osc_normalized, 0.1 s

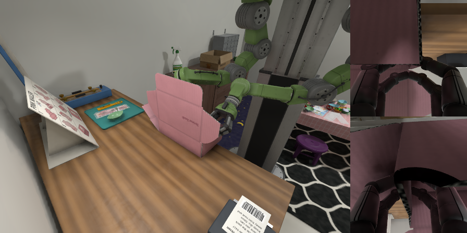R 505 -349 801, 42 1 -91, 1 100 1, 0, tips 19 -4 141, 18 9 141, -18 7 144, -18 -7 144. L 489 -97 861, 82 1 -57, 1 100 3, 10, tips 18 16 143, 18 -11 140, -18 -5 139, -18 5 139. Base. Camera 989 161 1287, -60 -59 -54, -69 72 -1

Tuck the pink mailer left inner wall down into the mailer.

[0.000, 0.000, 0.000, 0.000, 0.000, 0.000, 1.00, 0.000, 0.000, 0.000, 0.000, 0.000, 0.000, 0.000, 0.000, 0.000, 0.000, 0.000, 0.000, -0.002, 0.006, -0.003, 0.032, 0.002, 0.001, 1.00, -0.001, 0.008, 0.004, 0.000, -0.011, 0.002, 0.000, -0.013, 0.005, 0.000, 0.013, 0.005, 0.000, 0.000, 0.000]
